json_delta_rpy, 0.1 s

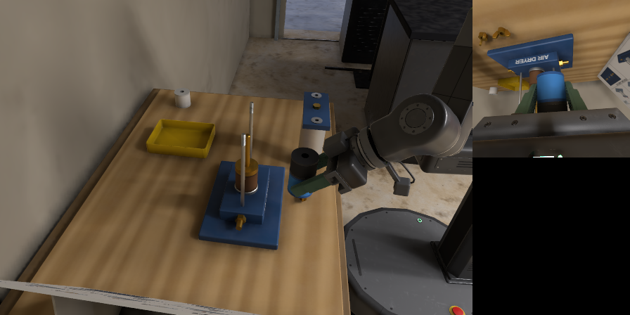R 511 375 956, 71 -17 -68, 22 97 0, 46. Base. Camera 591 883 1408, 6 -78 -62, -100 -8 0

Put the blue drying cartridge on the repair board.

{"arm": {"position": {"x": -5.0, "y": 15.4, "z": -17.0}, "grip": 0.33}}
